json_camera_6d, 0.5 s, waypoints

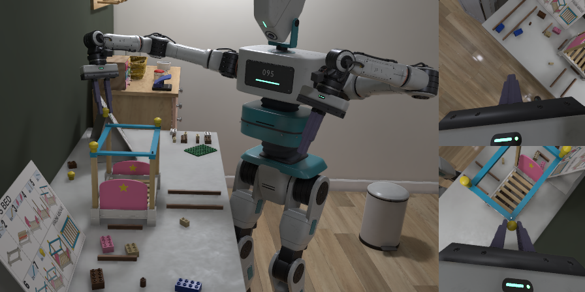R -416 -129 1739, 14 99 4, -83 14 -54, 26. L 229 10 1311, -36 92 15, -80 -39 46, 0. Base. Camera 772, 6 -94 -33
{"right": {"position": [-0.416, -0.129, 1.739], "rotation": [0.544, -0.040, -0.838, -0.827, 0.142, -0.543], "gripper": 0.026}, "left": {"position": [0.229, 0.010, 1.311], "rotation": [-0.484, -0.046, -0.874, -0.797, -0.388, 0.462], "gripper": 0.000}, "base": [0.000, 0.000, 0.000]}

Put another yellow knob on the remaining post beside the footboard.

{"right": {"position": [-0.407, -0.120, 1.732], "rotation": [0.542, -0.040, -0.839, -0.828, 0.142, -0.542], "gripper": 0.000}, "left": {"position": [0.228, 0.010, 1.311], "rotation": [-0.483, -0.051, -0.874, -0.794, -0.394, 0.462], "gripper": 0.000}, "base": [0.000, 0.000, 0.000]}
